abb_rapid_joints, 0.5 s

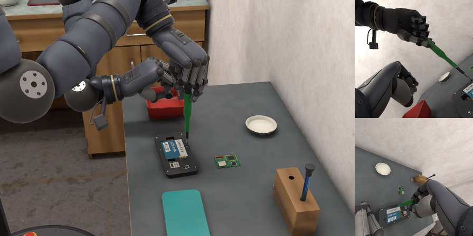R joints 30 16 -60 105 -7 -107 73, 473 -80 1018, -3 -15 -99, 93 -37 3, 2, tips 15 35 124, 16 59 125, 6 45 63, -10 43 56, -22 42 50. L joints 18 9 -86 73 -75 -95 104, 455 31 963, 82 31 -49, -51 -1 -86, 0, tips 21 -44 80, 18 -48 125, 6 -43 74, -10 -40 67, -22 -39 60. Torso joints 921. Base. Camera 509 -868 1489, -6 83 -56, 100 7 -1
T_ROB_R: MoveAbsJ [29.7,15.6,-60.1,105.1,-6.7,-106.6,72.6], vmax, fine, tool0;
T_ROB_R: g_MoveTo 2.2;
T_ROB_R: Set_thumb [15.2,34.9,124.2];
T_ROB_R: Set_index [15.9,59.1,125.2];
T_ROB_R: Set_middle [6.4,45.0,62.9];
T_ROB_R: Set_ring [-10.3,43.0,55.9];
T_ROB_R: Set_little [-22.1,42.1,50.4];
T_ROB_L: MoveAbsJ [18.2,8.6,-86.3,73.2,-75.2,-95.4,103.9], vmax, fine, tool0;
T_ROB_L: g_MoveTo 0.0;
T_ROB_L: Set_thumb [20.9,-44.3,80.3];
T_ROB_L: Set_index [17.6,-47.9,124.6];
T_ROB_L: Set_middle [6.0,-43.4,74.3];
T_ROB_L: Set_ring [-10.1,-39.8,66.6];
T_ROB_L: Set_little [-22.3,-38.7,59.9];
Set_torso [920.5];
Set_base [0.0,0.0,0.0];

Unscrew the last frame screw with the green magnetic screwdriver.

T_ROB_R: MoveAbsJ [29.1,17.0,-60.6,105.6,-6.2,-104.1,71.6], vmax, fine, tool0;
T_ROB_R: g_MoveTo 0.0;
T_ROB_R: Set_thumb [17.6,55.8,116.2];
T_ROB_R: Set_index [19.3,38.3,116.5];
T_ROB_R: Set_middle [6.3,45.1,63.0];
T_ROB_R: Set_ring [-10.6,42.4,55.6];
T_ROB_R: Set_little [-21.7,42.2,50.4];
T_ROB_L: MoveAbsJ [18.3,8.5,-86.3,73.0,-75.1,-95.3,103.9], vmax, fine, tool0;
T_ROB_L: Set_thumb [21.0,-44.0,79.8];
T_ROB_L: Set_index [17.2,-47.6,124.3];
T_ROB_L: Set_middle [6.0,-43.2,74.8];
T_ROB_L: Set_ring [-10.1,-39.9,66.5];
T_ROB_L: Set_little [-22.1,-38.9,60.0];
Set_base [0.2,-0.1,0.0];
